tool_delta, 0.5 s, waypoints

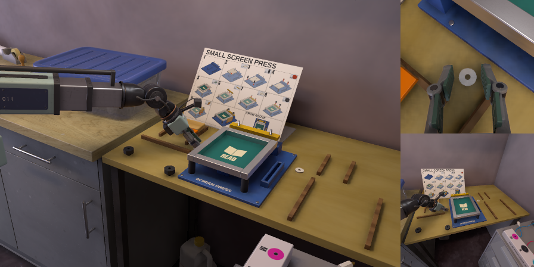R 16 623 1157, 63 77 11, 17 0 -99, 40. Base. Camera 644, 2 45 89, 100 -4 0

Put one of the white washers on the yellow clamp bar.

R499500501500500500460 B500500500
